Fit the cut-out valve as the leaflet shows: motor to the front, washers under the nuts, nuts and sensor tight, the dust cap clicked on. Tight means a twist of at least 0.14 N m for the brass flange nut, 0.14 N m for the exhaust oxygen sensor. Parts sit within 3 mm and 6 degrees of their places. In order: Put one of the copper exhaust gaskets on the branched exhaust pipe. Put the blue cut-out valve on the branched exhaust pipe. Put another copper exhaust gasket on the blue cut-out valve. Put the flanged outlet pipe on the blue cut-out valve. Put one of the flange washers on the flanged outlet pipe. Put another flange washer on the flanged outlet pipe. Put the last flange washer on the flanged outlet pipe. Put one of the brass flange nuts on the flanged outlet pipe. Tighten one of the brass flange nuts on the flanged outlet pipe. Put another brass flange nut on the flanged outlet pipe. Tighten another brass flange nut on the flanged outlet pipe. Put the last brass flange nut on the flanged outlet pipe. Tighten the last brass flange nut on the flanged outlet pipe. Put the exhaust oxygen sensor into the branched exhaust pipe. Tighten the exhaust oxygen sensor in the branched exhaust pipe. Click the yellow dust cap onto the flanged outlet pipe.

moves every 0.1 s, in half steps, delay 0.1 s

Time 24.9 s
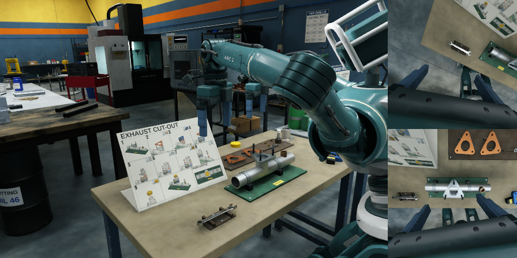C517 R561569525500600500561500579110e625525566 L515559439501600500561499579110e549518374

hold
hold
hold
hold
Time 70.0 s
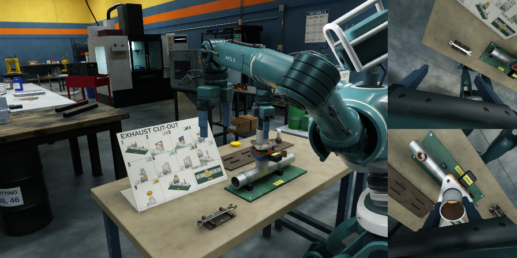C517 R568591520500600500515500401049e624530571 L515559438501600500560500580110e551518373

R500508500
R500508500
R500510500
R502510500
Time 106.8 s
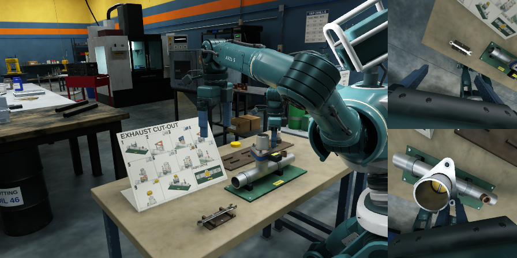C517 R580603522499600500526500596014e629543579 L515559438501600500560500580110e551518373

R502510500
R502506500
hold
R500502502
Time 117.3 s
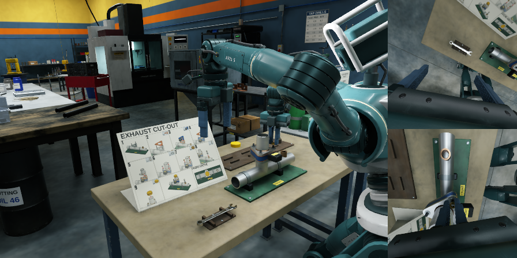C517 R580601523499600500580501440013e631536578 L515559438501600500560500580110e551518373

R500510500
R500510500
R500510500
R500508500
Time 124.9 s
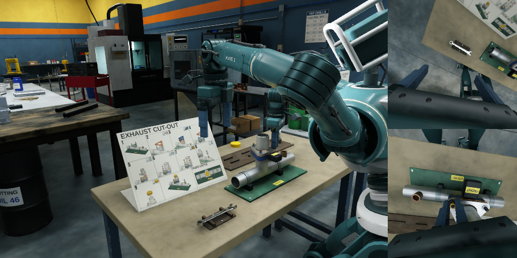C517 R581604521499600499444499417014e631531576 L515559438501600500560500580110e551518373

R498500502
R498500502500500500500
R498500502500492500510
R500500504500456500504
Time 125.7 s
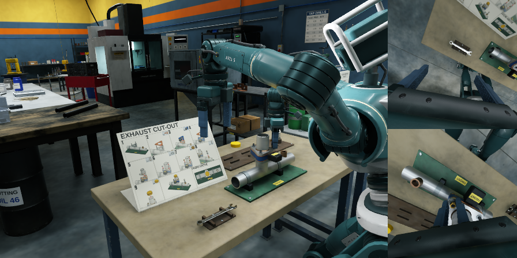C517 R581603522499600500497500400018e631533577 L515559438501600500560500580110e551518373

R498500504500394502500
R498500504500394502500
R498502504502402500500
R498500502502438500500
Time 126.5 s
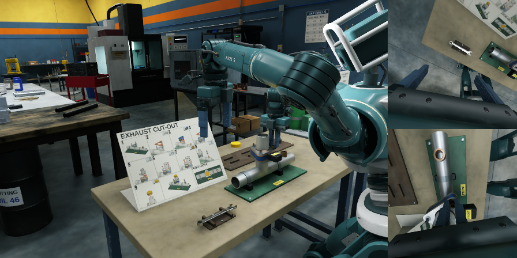C517 R581604522499600500566501425013e631538578 L515560438501600500560500580110e551518373

R502500496498606500500
R500500496500606498500e498478492
R500500496500606498500
R500500496500606500500
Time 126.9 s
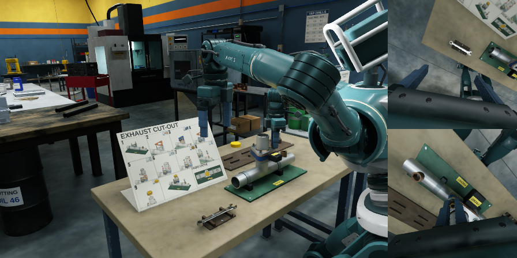C517 R581604522499600500494500400013e631534577 L515559438501600500561500580110e551518373

R498500498500598500500
R498500500500562500500
R500500500500516500505
R500500502500460500500e502502502
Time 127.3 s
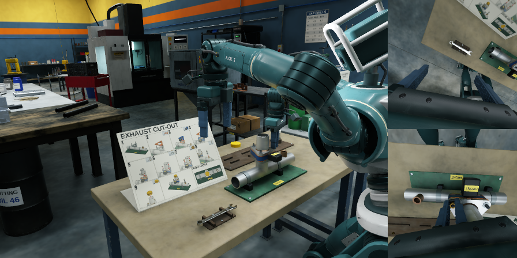C517 R581604521499600500441499419013e630531576 L515559438501600500560500580110e551518373

R502500504500418500500
R502500504500398500500
R500500504500394500500
R498500504500394502500e500516506
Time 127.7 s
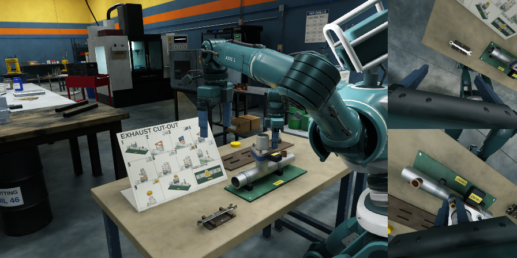C517 R581604522499600499497499400018e631533577 L515559438501600500560500580110e551518373

R498500504502394502500
R498500504502394500500
R498500504500400500500
R498500502500438500500
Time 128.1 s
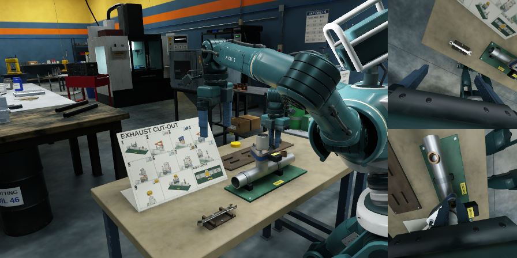C517 R581604523499600500568501427018e631537578 L515559438501600500560500580110e551518373

R500502500500484500493
R502500498500540500500e500488496
R502500498500584500500
R502500496500602500500
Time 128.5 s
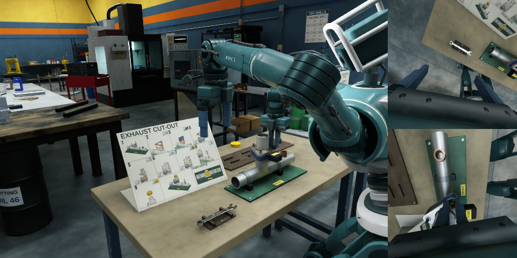C517 R581604523499600500566500425014e631538579 L515559438501600500560500580110e551518373

R500500496500606500500
R500500496498606500500e500478490
R500500496498606500500
R498500496500606500500
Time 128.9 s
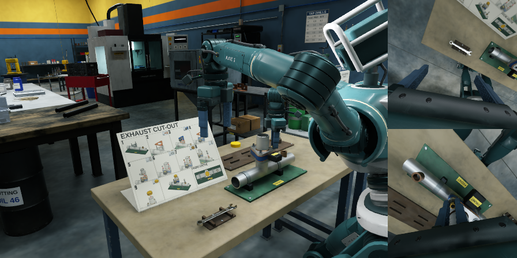C517 R581604522499600499494499400014e631534577 L515559438501600500560500580110e551518373

R498500498500600500500
R498500500498564500500
R498498502500516500510
R500500504500460500504
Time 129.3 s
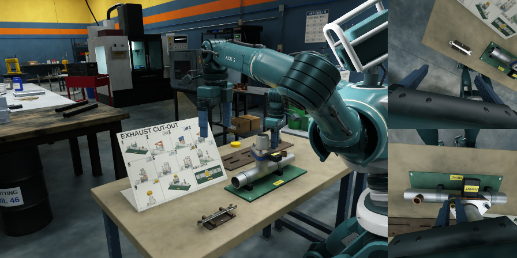C517 R581604521499600499441499419014e631531576 L515559438501600500560500580110e551518373

R500500504500416500500e502510506
R502500504500398500500
R500498504502394500500
R500500504502394502500
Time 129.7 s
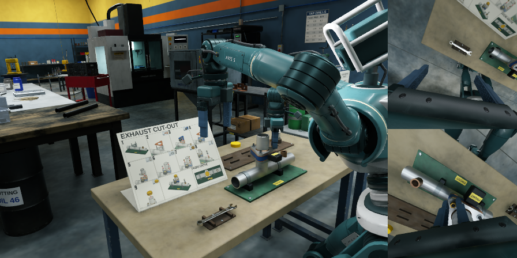C517 R581604522499600499496499400018e631533577 L515559438501600500560500580110e551518373

R498502504500394502500
R498500502500394500500e500514506
R498500502502400500500
R498500502500436500500
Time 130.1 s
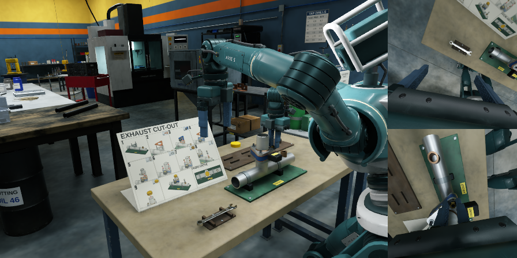C517 R581604523499600499561500420018e631537578 L515559438501600500561500580110e551518373

R500502500500484500492
R502500500500542500500
R504500498500584500500
R502498496498602500500e502480494
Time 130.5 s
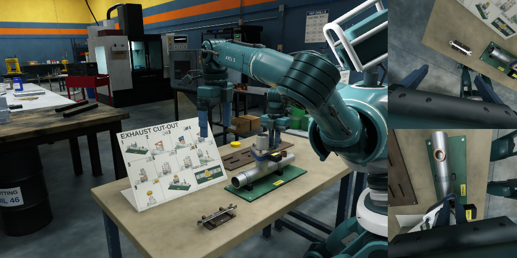C517 R581604522499600500566501425013e631538579 L515559438501600500560500580110e551517373

R502498496498606500500
R500498496500606498500
R500498496500606498500
R498498496500606500500e500476490
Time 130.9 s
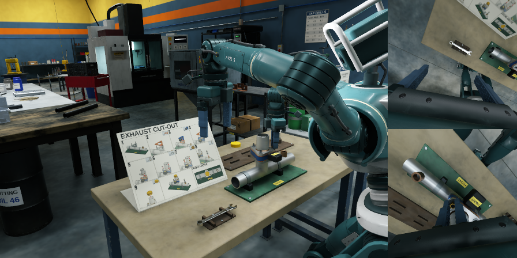C517 R581604522499600500494500400013e631534577 L515559438501600500560500580110e551517373

R498498498500600500500
R498498500500564500500
R498498502500516500505
R500498504500460502500
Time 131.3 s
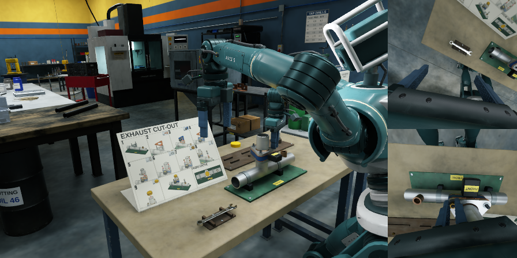C517 R581604521499600500441499419013e630531575 L515559438501600500560500580110e551518373

R500498504500416502500
R502502504500396500500e502516508
R500502504502394500500
R500500504502394500500
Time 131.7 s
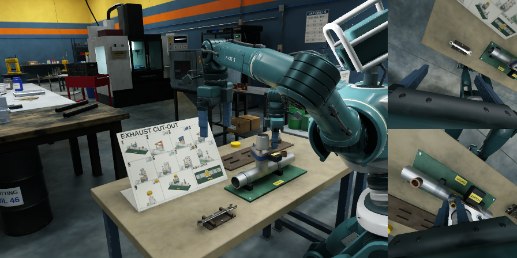C517 R581604522499600499497499400018e631533577 L515559438501600500561500580110e551518373

R500500504500394500500
R498500504500394500500
R498500502500402500500
R498500500500438500500e500504502
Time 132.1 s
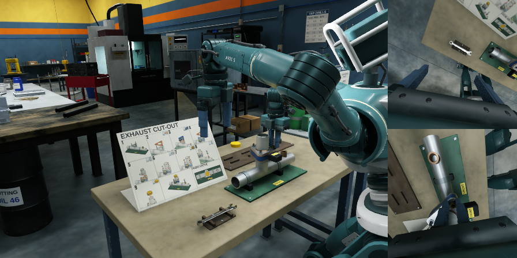C517 R581604523499600499561500421018e631538578 L515559438501600500560500580110e551518373

R500500500500476500500
R500500500
hold
R500500500500508500493
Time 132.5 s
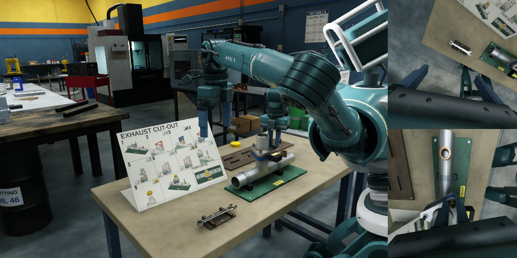C517 R581604523499600499581500441018e631538579 L515559438501600500560500580110e551518373

R502500500500544500500
R502500498500584500500
R502500496500602500500
R502500496500606500500e500478492
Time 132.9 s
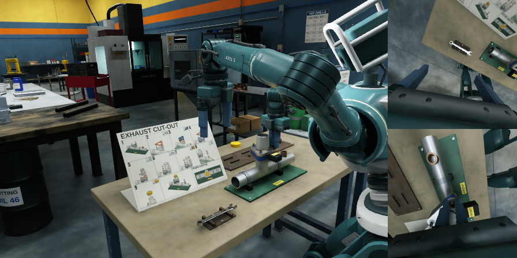C517 R581604522499600500550500413014e631537578 L515559438501600500560500580110e551518373

R500500496500606500500
R500500496500606500500
R498500496498606500500
R498500498498600500500e500478490
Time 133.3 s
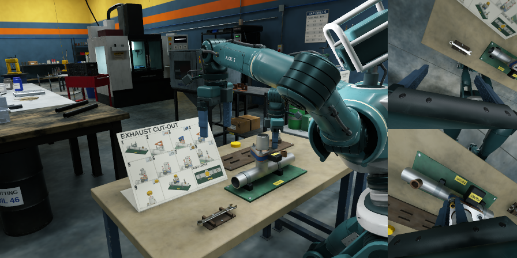C517 R581604521499600500474500403014e631533577 L515559438501600500560500580110e551518373

R498500500500562500500
R500500500500516500510
R500500502500460500504
R500500504500418500500
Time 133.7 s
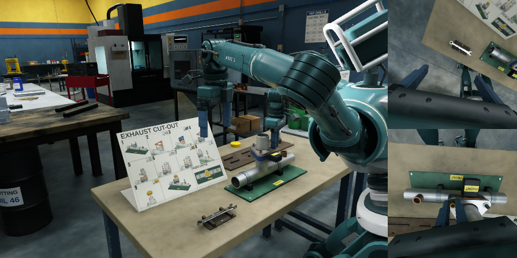C517 R581604521499600499445499416018e631530575 L515559438501600500560500580110e551518373

R500500504502398500500
R500500504502394500500
R500500504500394500500e502516508
R500500504500394500500
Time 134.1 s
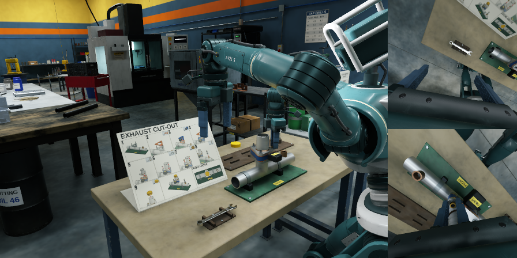C517 R581604522499600500516500401018e631535577 L515559438501600500560500580110e551518373

R498500504500394502500
R498500504500402502500
R498500502500438500500
R500500500500484500492
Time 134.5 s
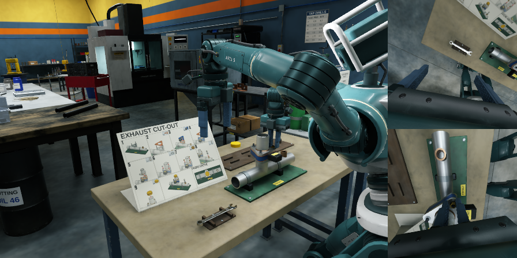C517 R581604523499600499578501437018e631539579 L515559438501600500560500580110e551518373

R502500498500540500500e500486494
R502500498500582500500
R502500496500602498500
R502500496500606498500
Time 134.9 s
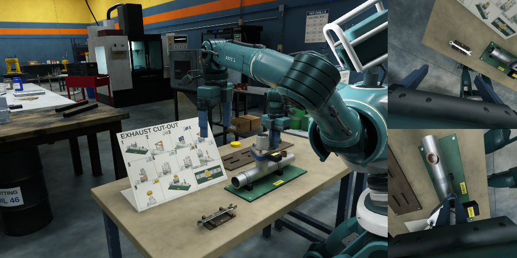C517 R581604522499600499558500419013e631537578 L515559438501600500560500580110e551518373

R500500496500606500500
R500500496500606500500e500478492
R498500496498606500500
R498500498498600500500
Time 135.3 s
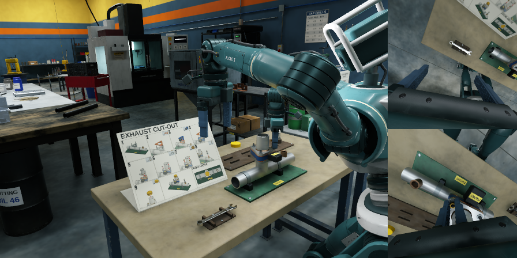C517 R581604521499600500475499403013e631534577 L515559438501600500560500580110e551518373

R498500500500564500500
R500500500500516500505
R500500502500460500500
R502500504502416500500e502508506
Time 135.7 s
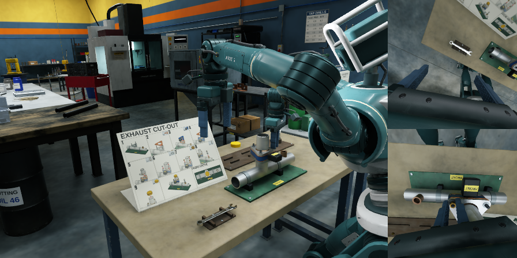C517 R581604521499600499445499417018e631531576 L515559438501600500560500580110e551518373

R500500504502396500500
R500500504500394500500
R500500504500394500500
R498500504500394502500
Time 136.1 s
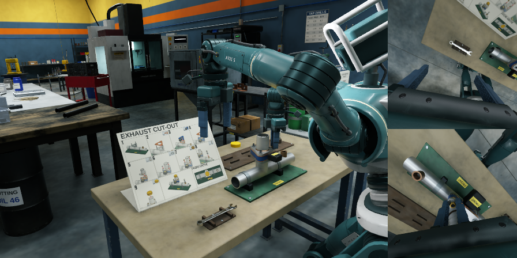C517 R581604522499600499516500401018e631535577 L515559438501600500560500580110e551518373

R498500504500394502500e502510504
R498500504502402500500
R498500502502438500500
R500502500500484500493
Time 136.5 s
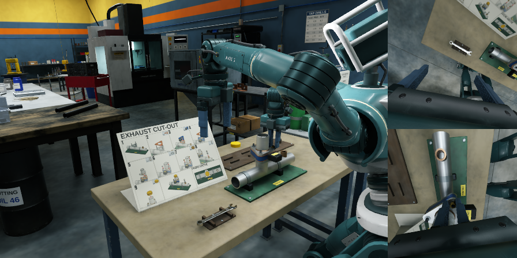C517 R581604523499600500578501437018e631538578 L515559438501600500560500580110e551518373

R502500498498540500500
R502500498500584500500
R502500496500602500500
R502500496500606500500e500480494
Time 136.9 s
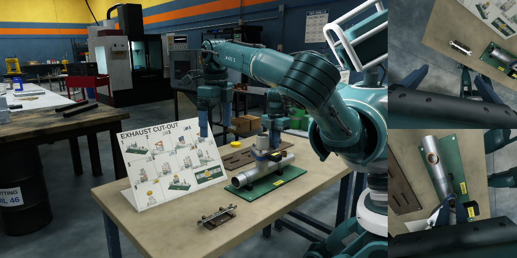C517 R581604522499600500550500413014e631537578 L515559438501600500560500580110e551518373

R500500496498606500500
R500500496498606500500
R498500496498606498500e500480492
R498500498498600498500
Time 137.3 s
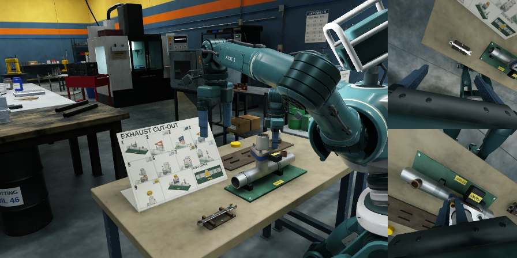C517 R581604521498600500484499401014e631534577 L515559438501600500560500580110e551517373

R498500498500562500500
R500500500500516500510
R500500502500460500504
R500500504502418500500
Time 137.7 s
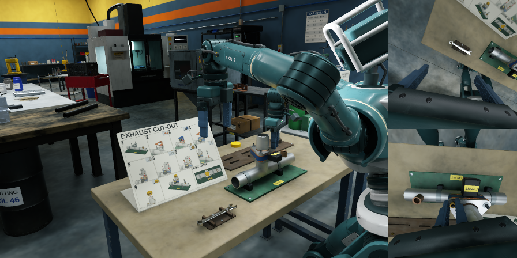C517 R581604521499600499445499417019e631531576 L515559438501600500560500580110e551518373

R502500504502398502500
R500500504500394502500e504514508
R500500504500394500500
R498500504502394500500
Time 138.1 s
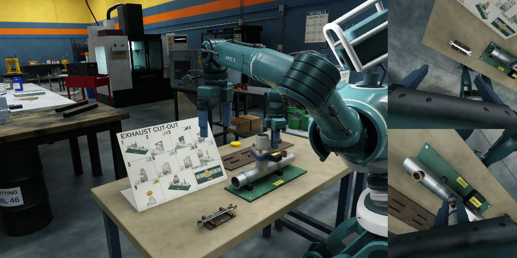C517 R581604522499600499516500401018e631535577 L515559438501600500560500580110e551518373

R498500504502394500500
R498500504500400500500
R498500502500438500500
R500500500500484500492
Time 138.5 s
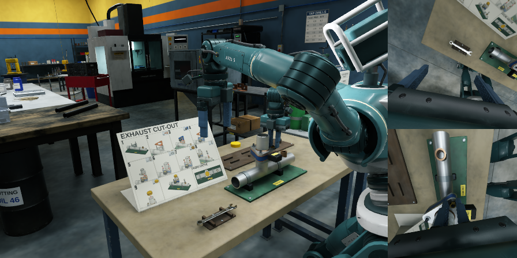C517 R581604523499600500578500437018e631539579 L515559438501600500560500580110e551518373

R502500498500540500500e502488498
R502500498500582500500
R502500496500602500500
R502500496498606500500e502480494
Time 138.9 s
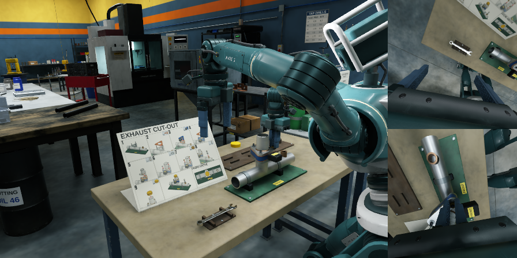C517 R581604522499600500550500414013e631537578 L515559438501600500560500580110e551518373

R500500496498606500500
R500500496500606500500
R498500496500606498500
R498500498498600498500e498480490
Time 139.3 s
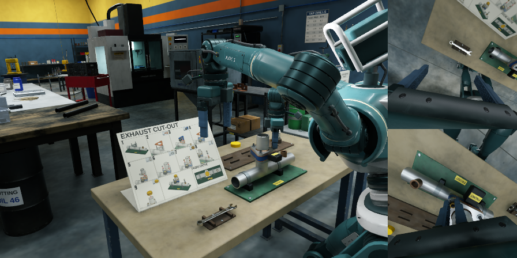C517 R581604521499600500475500403013e631534577 L515559438501600500560500580110e551518373

R498500498500564500500
hold
hold
hold
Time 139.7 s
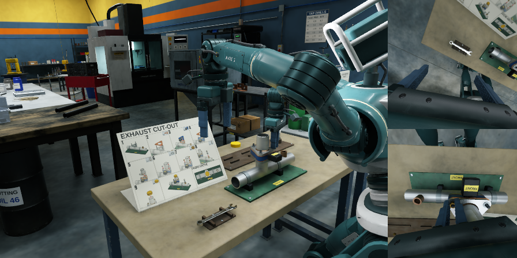C517 R581604521499600500440499420013e630531575 L515559438501600500560500580110e551517373

R500500502500456500505
R500500504500412500500
R502500506500396500500
R500500506500396502500
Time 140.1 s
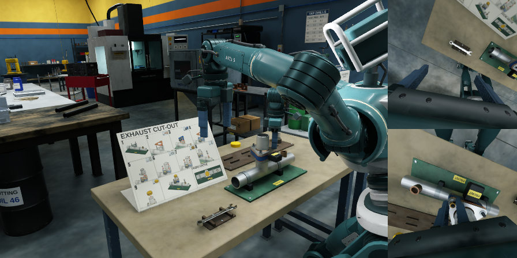C517 R581604521499600500477500403018e630533576 L515559438501600500560500580110e551517373

R500502504500394502500e502516506
R500500502500394500500
R498500502502394500500
R496500504502400502500
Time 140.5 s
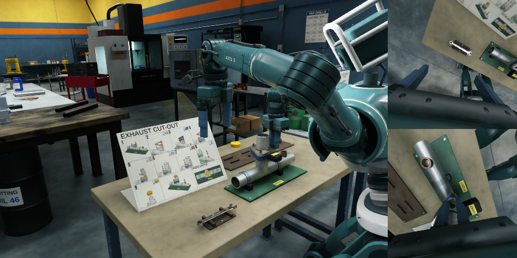C517 R581604522499600499552500415018e631537578 L515559438501600500560500580110e551518373

R498500502500436500500
R500500500500484500493
R502500498500540500500e500490496
R502500498500584500500
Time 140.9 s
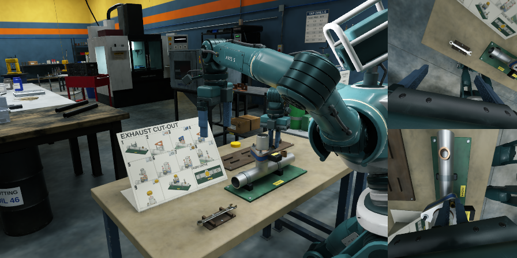C517 R581604523499600500579501439015e631539579 L515559438501600500560500580110e551518373

R502500498498604500500
R502500496498606500500e502480494
R500500496500606498500
R500500496500606498500
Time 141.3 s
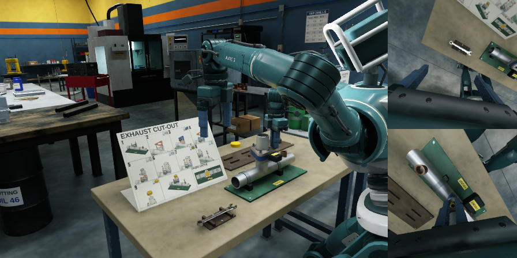C517 R581604522498600499513500401014e631536578 L515559438501600500560500580110e551518373

R500500496500606500500
R498500498498598500500e500480492
R498500498498562500500
R500500500500516500510
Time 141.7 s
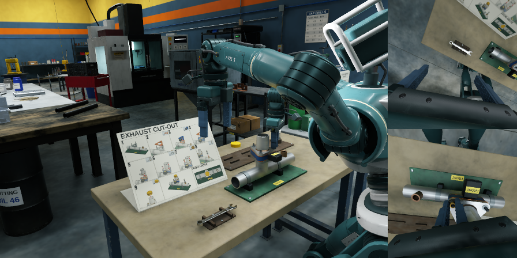C517 R581604521499600499449499414014e631532576 L515559438501600500560500580110e551518373

R500500502500460500504
R502500504500418500500
R502500504502398502500
R500500504502394502500
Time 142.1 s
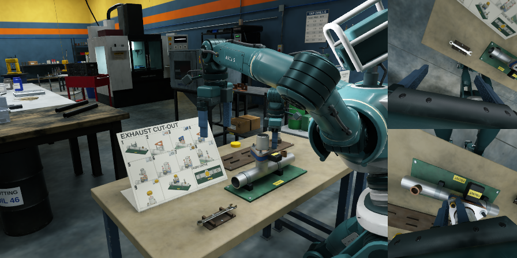C517 R581604522499600499477499403018e631533577 L515559438501600500560500580110e551517373

R498500504500394500500e500514504
R498500504500394500500
R498500504502394500500
R498500504502400500500
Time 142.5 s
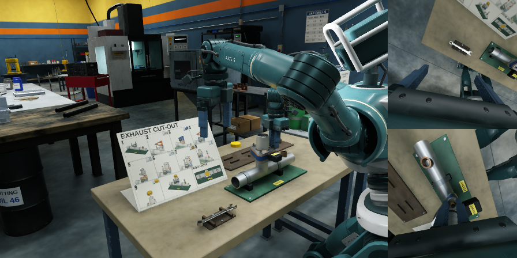C517 R581604522499600499553500415018e631537578 L515559438501600500560500580110e551518373

R498500502500438500500
R500500500500484500492
R502500498500540500500
R502500498498584500500e502482494
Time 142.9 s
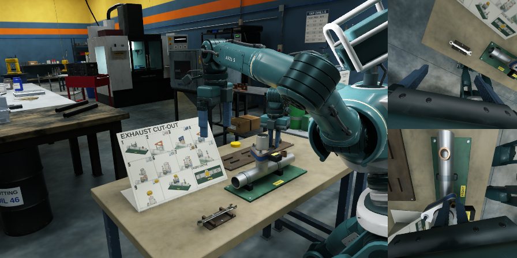C517 R581604523499600500577501436014e631539579 L515559438501600500560500580110e551518373

R502500498498602500500
R502500496500606500500
R500500496500606500500
R500500496500606500500
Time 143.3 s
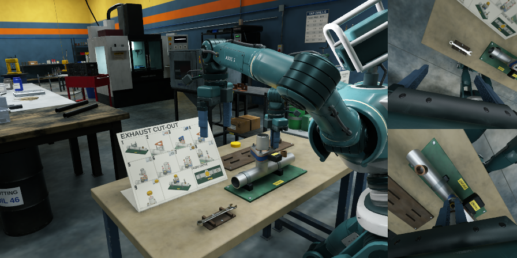C517 R581604522499600500523500403013e631536578 L515559438501600500560500580110e551518373

R498500496500606500500e498478490
R498500498498600498500
R498500500498564500500
R500500500500516500505
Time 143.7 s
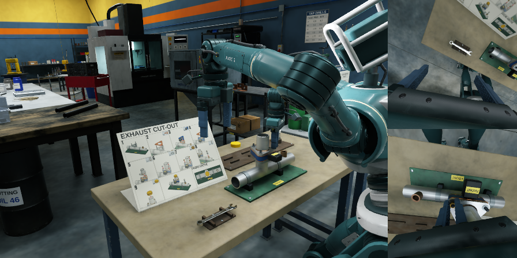C517 R581604521499600499444499417013e631532576 L515559438501600500560500580110e551518373

R500500502502460500500
R500500504502416500500
R500500506500396500500e502514508
R500500504500394500500
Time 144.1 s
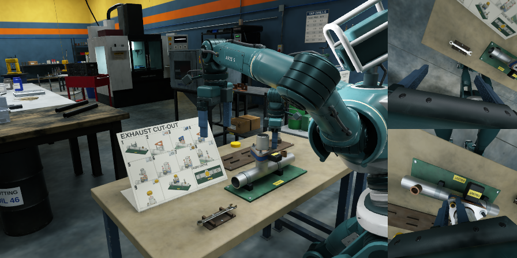C517 R581604521499600500477499403018e630533577 L515559438501600500560500580110e551518373

R500500504500394502500
R500500504500394502500
R498500504502394500500
R498500502502402500500
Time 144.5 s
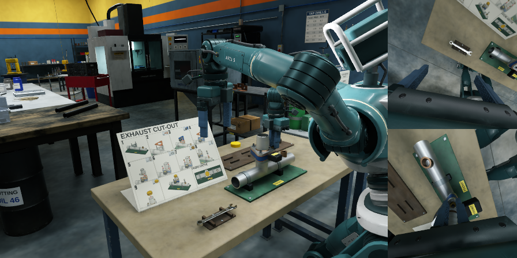C517 R581604522499600499553500415018e631537578 L515559438501600500560500580110e551517373

R498502500500438500500e500504502
R500500502500484500493
R502500500500540500500
R502500498500582500500
